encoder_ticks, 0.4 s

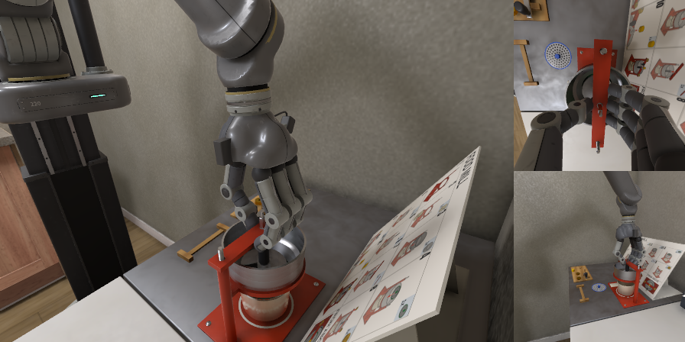R joints -5 50 14 88 -29 48 6, 675 163 176, 7 1 -100, 99 13 7, 20, tips 0 -22 175, 30 22 178, 0 22 178, -30 22 177. Torso joints 899. Base. Camera 943 -73 426, -69 59 -41, 67 74 -5
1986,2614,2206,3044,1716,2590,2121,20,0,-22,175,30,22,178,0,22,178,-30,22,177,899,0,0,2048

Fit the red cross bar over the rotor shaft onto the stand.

1986,2615,2206,3043,1716,2590,2120,28,0,-27,175,30,26,178,0,26,178,-30,27,177,899,0,0,2048
